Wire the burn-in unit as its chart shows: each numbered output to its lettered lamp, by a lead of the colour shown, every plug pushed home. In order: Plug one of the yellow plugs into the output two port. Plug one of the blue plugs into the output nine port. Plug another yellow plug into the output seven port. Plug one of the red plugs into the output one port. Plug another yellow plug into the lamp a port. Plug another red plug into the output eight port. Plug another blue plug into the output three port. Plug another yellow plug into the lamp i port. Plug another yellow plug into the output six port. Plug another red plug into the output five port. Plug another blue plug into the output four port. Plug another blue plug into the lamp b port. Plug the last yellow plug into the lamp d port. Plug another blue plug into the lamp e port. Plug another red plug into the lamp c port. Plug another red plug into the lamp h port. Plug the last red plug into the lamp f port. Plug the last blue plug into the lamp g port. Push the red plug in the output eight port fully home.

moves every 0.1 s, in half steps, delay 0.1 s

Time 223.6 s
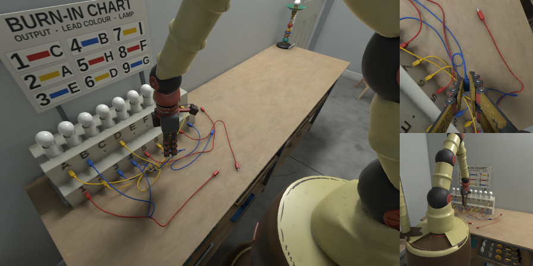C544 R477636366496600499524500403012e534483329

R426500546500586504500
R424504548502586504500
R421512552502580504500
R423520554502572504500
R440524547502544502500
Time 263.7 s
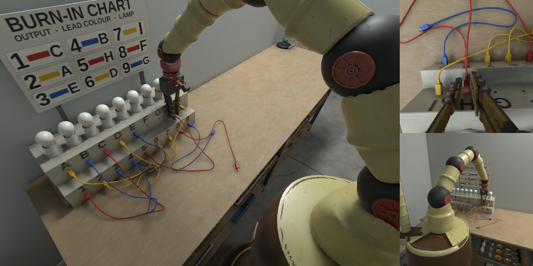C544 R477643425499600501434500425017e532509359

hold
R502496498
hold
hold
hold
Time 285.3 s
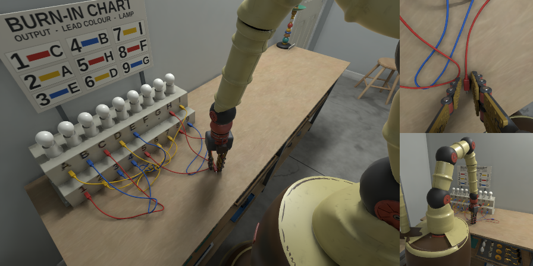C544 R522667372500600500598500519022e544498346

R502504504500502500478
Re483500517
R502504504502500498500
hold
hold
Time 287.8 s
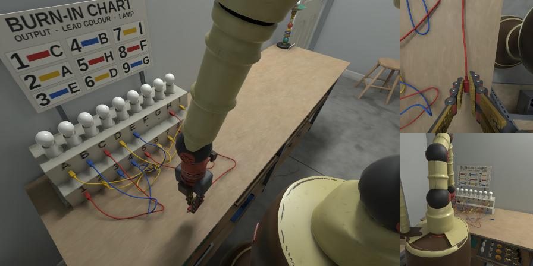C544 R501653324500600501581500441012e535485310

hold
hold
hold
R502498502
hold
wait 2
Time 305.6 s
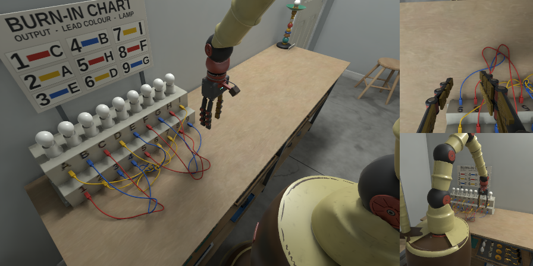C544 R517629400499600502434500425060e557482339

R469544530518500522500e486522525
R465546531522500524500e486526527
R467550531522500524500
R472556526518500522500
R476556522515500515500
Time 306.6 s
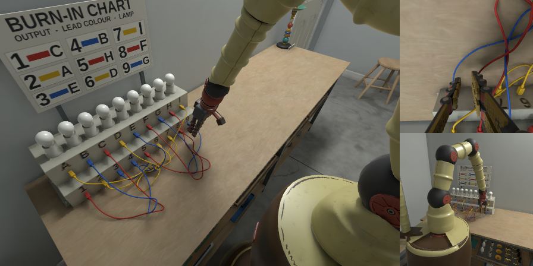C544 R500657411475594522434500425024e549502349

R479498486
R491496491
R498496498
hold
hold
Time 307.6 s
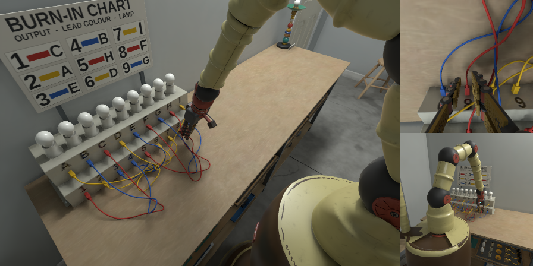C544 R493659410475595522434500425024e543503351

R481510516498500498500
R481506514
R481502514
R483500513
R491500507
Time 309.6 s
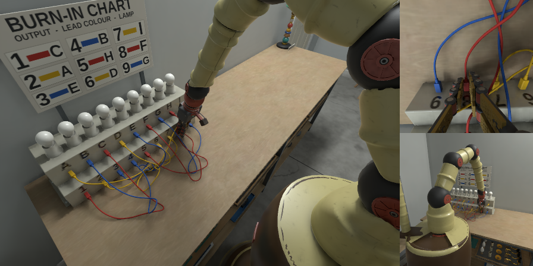C544 R486662416477595520434500425012e537507357

R494492505
R491492507504500502500
R489492509
hold
hold
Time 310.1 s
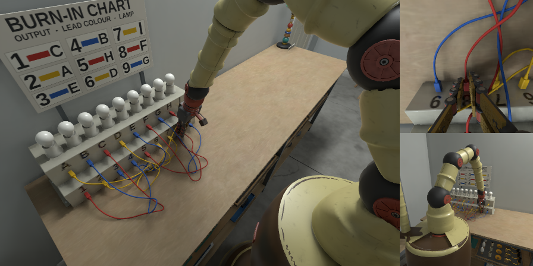C544 R486663416477595520434500425012e537507357

R496494504502500502500
R500494500500500500512
R502494498
hold
hold
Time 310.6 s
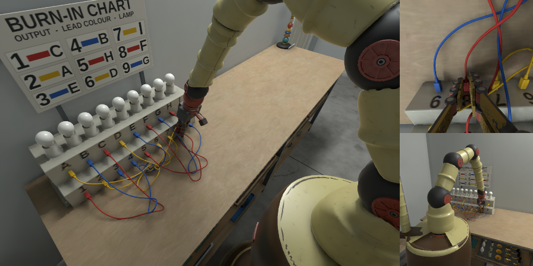C544 R486662416477595520434500425013e537507357

hold
hold
hold
R509496491
R520492482
R530486472
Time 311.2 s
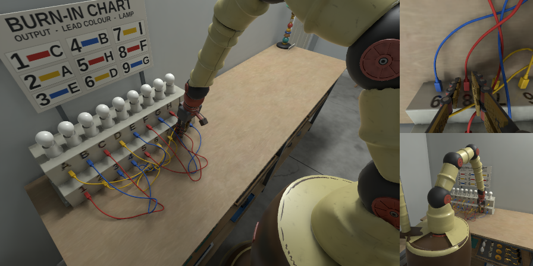C544 R487662416477595520434500425024e537506357

R539480471
R548474480
R555472489
R558472501
R558468505
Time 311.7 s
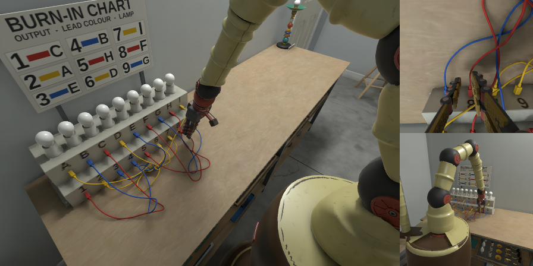C544 R497657411477595521434500425024e545501352

R546458498498500498500
R535446485497500494500
R530440478491500489500
R530440474487500485500
R532442473485500483500
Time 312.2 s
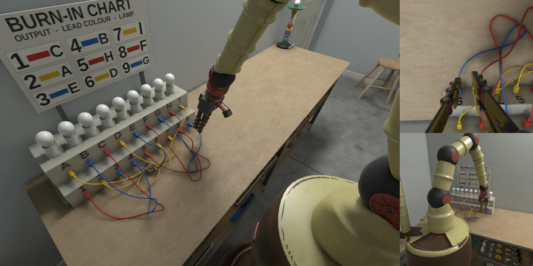C544 R508646409480596517434500425024e553490348

R537446471484500481536
R537448469484500481500
R535450471486500481500
R530456474487500485500
R524464478491500489500
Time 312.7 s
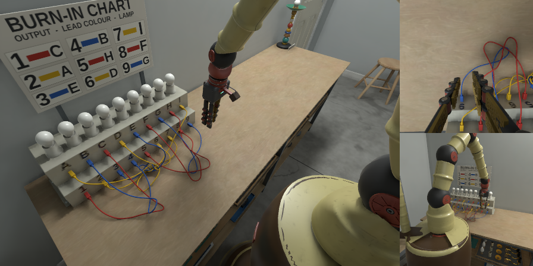C544 R517632402495600504434500425030e557482342

R513478487495502494500
R504490494
hold
hold
hold
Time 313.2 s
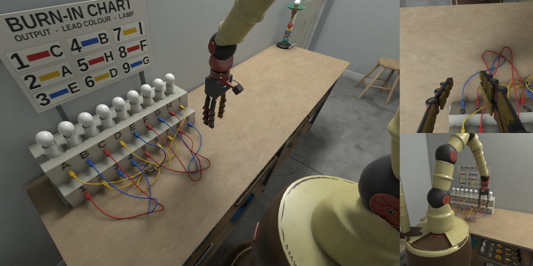C544 R520628400500600500434500425060e558480340

hold
hold
hold
hold
hold
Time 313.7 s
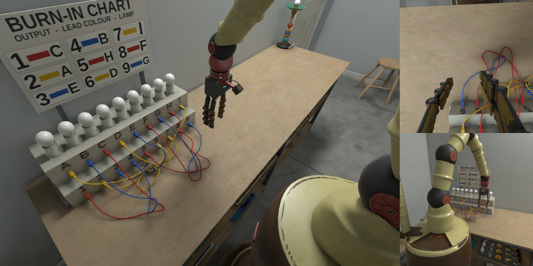C544 R520628400500600500434500425060e558480340

hold
hold
hold
hold
hold
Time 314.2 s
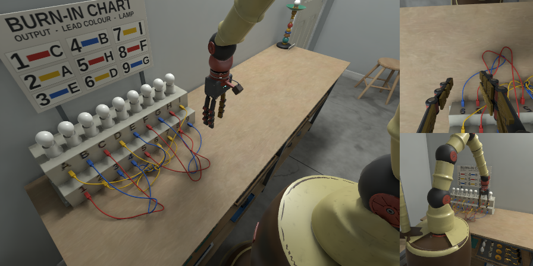C544 R520628400500600500434500425060e558480340

done
